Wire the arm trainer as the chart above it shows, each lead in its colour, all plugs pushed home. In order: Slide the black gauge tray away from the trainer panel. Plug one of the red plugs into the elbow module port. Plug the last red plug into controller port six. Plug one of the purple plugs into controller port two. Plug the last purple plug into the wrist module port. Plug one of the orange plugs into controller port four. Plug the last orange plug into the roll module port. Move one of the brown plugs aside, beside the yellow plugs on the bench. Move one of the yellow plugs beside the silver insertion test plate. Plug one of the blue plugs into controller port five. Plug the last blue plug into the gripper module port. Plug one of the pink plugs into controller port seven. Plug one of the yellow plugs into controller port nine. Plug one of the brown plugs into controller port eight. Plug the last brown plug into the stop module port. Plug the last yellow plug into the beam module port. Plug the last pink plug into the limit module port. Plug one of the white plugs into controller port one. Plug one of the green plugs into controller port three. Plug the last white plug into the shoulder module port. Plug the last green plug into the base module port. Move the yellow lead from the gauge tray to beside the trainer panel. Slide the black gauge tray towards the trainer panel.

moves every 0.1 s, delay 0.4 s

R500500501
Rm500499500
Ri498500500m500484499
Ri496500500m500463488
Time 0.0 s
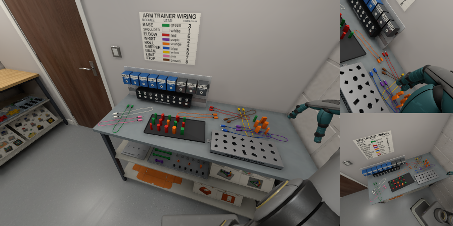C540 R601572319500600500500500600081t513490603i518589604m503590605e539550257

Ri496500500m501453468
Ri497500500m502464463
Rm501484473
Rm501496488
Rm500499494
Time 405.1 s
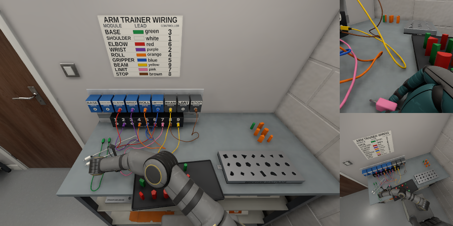C540 R458665351512575565598500482005t514526605i513551606m505537563e494598302

Rt500515495i502485494m500500497
hold
Rt501516495i503485494m500500497
hold
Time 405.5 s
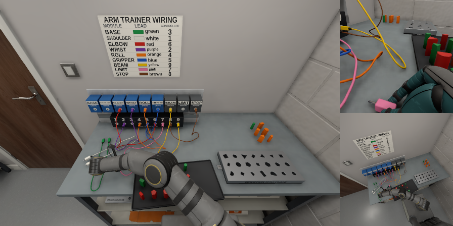C540 R458665351512575565598500482003t514527605i513549606m505537562e494599302

Rt500515495m500500497
hold
hold
R501488503500499500500m500500498
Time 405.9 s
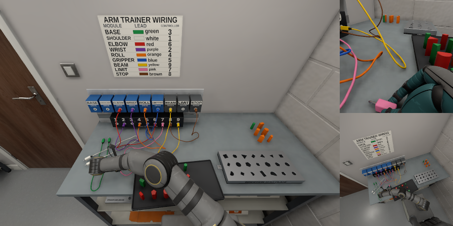C540 R458665351512575565598500482002t514528605i514548606m505537559e494599302

R501475507500498501500
R502458513501495503500t501513496i500487495m500500498
R504450517503492505500t502509497i500491497m500500498
R507450517507490508500t502507498i500493498
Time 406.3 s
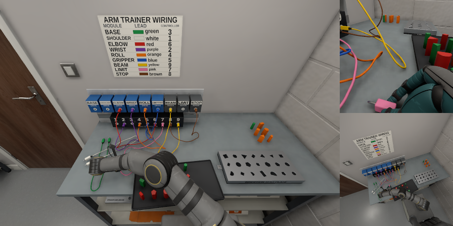C540 R458664351512575565598500482002t514528605i515548606m505537556e494598302

R510455515511490511500
R512462511514491514500t501508498
R513466509515493515500m500500501
R514468508515494516500
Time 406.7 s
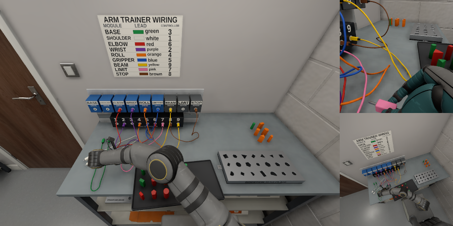C540 R458652355505574567599503488002t513528605i513549606m505537554e497591302

R516467509514495516500
R520461511513496516500
R524455514511498514500
R528449518507501509500
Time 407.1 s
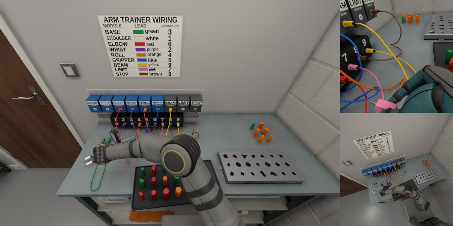C540 R462638360486560579598521501003t514528605i513549606m505537554e510574298

R530447520502505504500
R532446522498508500500
R534447522496510499500
R538450523495512498500
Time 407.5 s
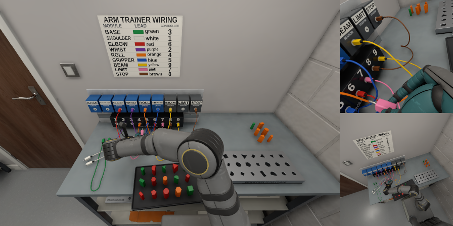C540 R468624364475546585593536508003t514528605i513549606m505537555e520563292

R542454524495512498500
R548464525494511497500
R554474525493509496500
R559485524492506493500
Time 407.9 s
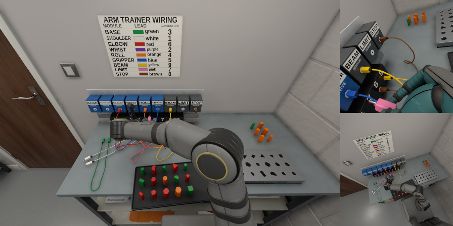C540 R479607371483548586593536498003t514528605i513549606m505537555e525559288

R562492523491504490500
R563497521490502487500
R564499520489501485500
R564500519489500484500
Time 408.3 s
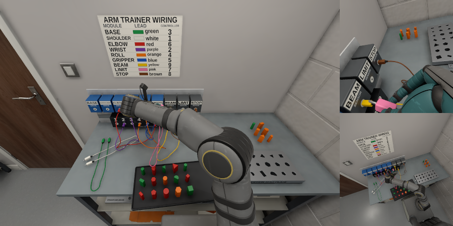C540 R496597378495556583594531485003t514528605i513549606m505537555e529559288

R564501519489500483500
R564502518489501484500e514504510
R564502517490502484500e514506511
R564503516491503486500
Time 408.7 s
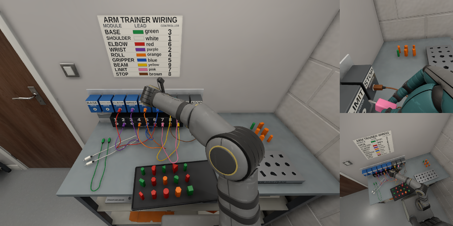C540 R517596385506565576597514481003t514528605i513549606m505537555e533559289

R564505516493503489500
R561514514497504494500
R557524513501505498500
R551537510505506502500
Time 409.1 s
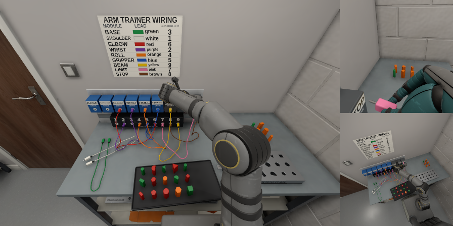C540 R538598390519572567598494479003t514528605i513549606m505537555e538560292

R545546509508506504500
R539553507511507505500
R534553505513508505500t501509497i502490496
R521540501515509505500t500508498i501491497
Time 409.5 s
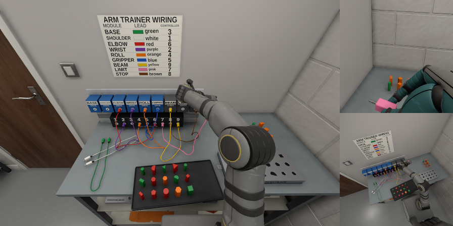C540 R555602394525572564596489475003t514528605i513549606m505537555e541562294

R506520496516509504500i501492497
R486493489515508503500
R470474483513507502500
R457464481510505501500
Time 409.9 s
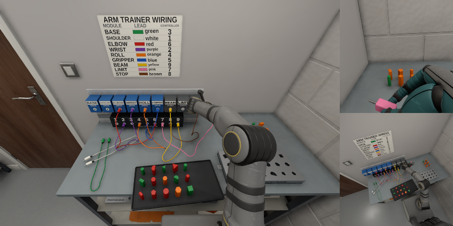C540 R569620396528564572594499465003t514528605i513549606m505537555e546565298

R450466483507504500500
R444479488501499500500t501510497i502490497m500500499
R442494494495494501500t501511496i502489496
R445507499490489501500t501513496i502488496m500500498
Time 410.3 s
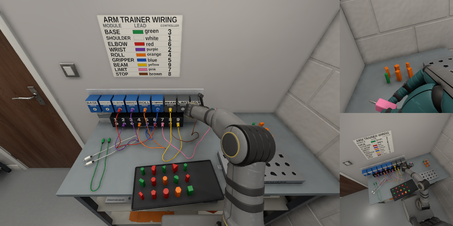C540 R563617393532554578591507458003t514528605i513549606m505537555e544564297

R450514502487485501500t500508497i501492497
R456518503485484501500t500507498i501492498m501500500
R460519504484483501500m500500501
R463519505484483500500
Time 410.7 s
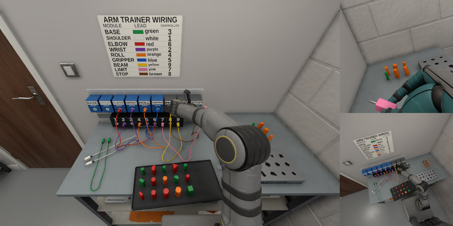C540 R543611389529554579592507461002t514528605i513549606m505537554e538562295

R466519507484484500500t501508498
R474515513488487499500
R482510518491491499500
R491506515
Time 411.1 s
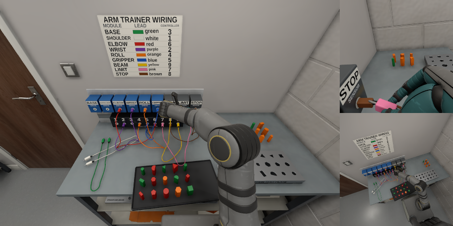C540 R530617390516566573597503476003t514528605i513549606m506537554e536563296

R497502509
hold
Rm500500501
hold
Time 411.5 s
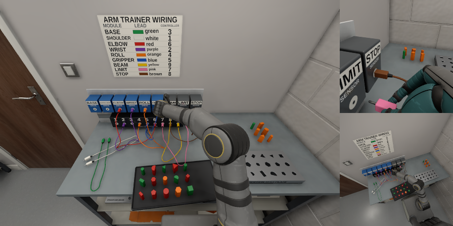C540 R521622394507576565599500489003t514528605i513549606m505537554e534567301

R501499500500499501500
hold
hold
R501500500500500500500
R501500502500499500500
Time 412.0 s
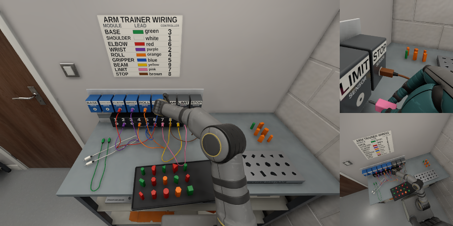C540 R521622396507576565600499490003t514528605i513549606m505537555e533569303

R501499506498497500500
R501498508498496500500
hold
hold
hold
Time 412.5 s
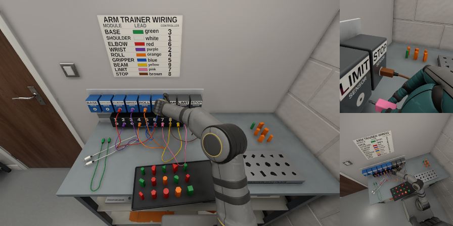C540 R521622396506576565600500491003t514528605i513549606m505537555e534569302

hold
hold
hold
R501500501
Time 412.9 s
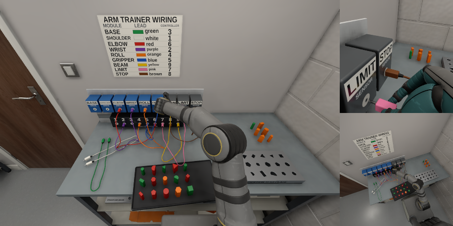C540 R521622398504577563600500495003t514528605i513549606m505537555e534569303

R501500502
R501500503
R500500504
R500500505
R500500505
R501500504
hold
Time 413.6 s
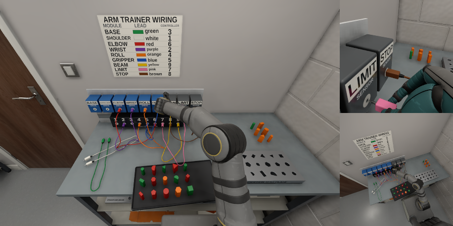C540 R521622398504577563600500495003t514528605i513549606m505537555e534570304

hold
Rt501509498i502490497
Rt501510497i502489496m500500499
Rt501512496i502488495m500500498
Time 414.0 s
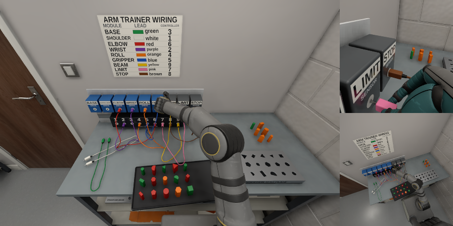C540 R521622400504577563600500494003t514528605i513549606m505537555e533571305

Rt502513496i502486495
Rt502514495i503485494
Rt503521492i504479491
R501500501t503524490i504475488
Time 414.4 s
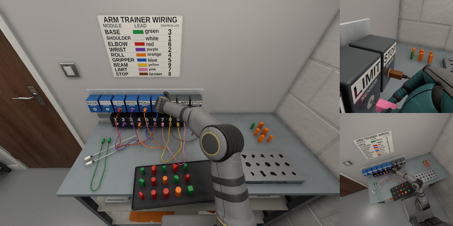C540 R521622400504577563600500494002t513528605i513549606m505537554e533571305

R501500503i504475487
R501501505t503525489
R500501507
R500501508
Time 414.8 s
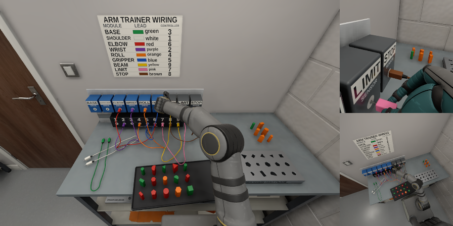C540 R521622400504577563600500494001t514529605i514548606m505537553e533571305

R499501509
R499501509
R499501509
R500502509t505523490
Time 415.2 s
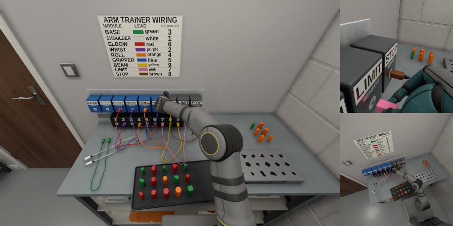C540 R521622401504577563600500494001t513529605i513548606m505537553e533571305

R500502509
hold
R499502507
R500501505
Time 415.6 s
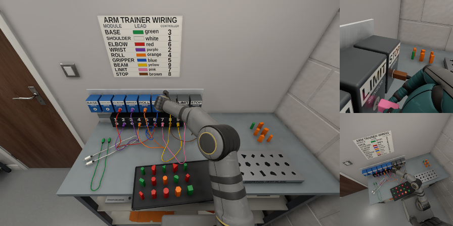C539 R520622403504577563600500494001t512530604i513549606m505537553e532573307

hold
hold
R500500502
R501500499
R501500497t506523490
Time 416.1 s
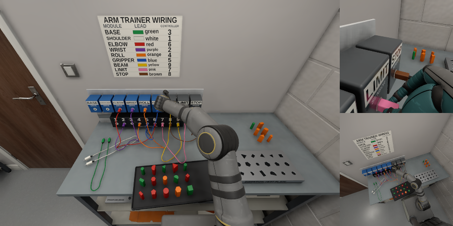C539 R521622403504577563600500494001t512530604i513549606m505537553e532574308

R500500497
hold
hold
R500499500t504521491i505477489
R500499501t504523490i505475487
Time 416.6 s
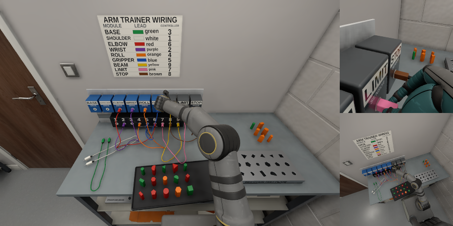C540 R521622402504577563600500494001t514530604i513549606m505537553e533573306

hold
Rt504521491i505477489
Rt504523490i505475488
hold
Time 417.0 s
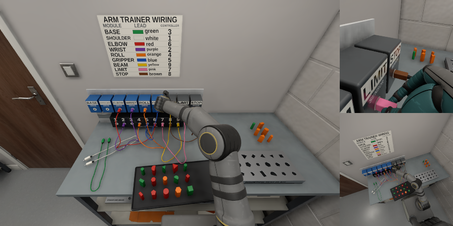C540 R521622402504577563600500495001t514529604i513549606m505537553e533572306

hold
Rt502512496i502486495
Rt500499500i500499500
Ri500501500
Rt500498500i500501500
Rt501498500i500501499
Rt501497500i500502499
Rt500493500i500507499m500500502
Rt499495500i500508499m500499506
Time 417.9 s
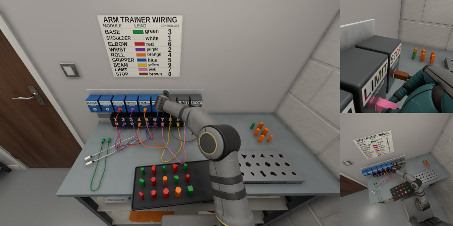C540 R520622402504577563600500495004t514528604i513551606m505537553e533573306

Ri500504500m500500505
Rt499499500m500500505
Rm500500504
Ri500499500m500500502
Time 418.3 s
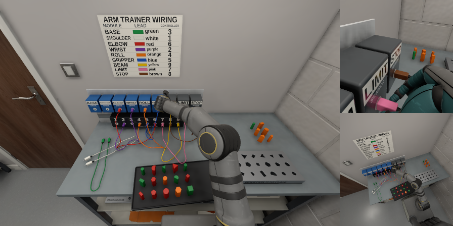C540 R520622402504577563600500495011t514523605i513556605m505537554e533573306

Rm500500502
hold
hold
R501490495m500500501
R500480488499498500500
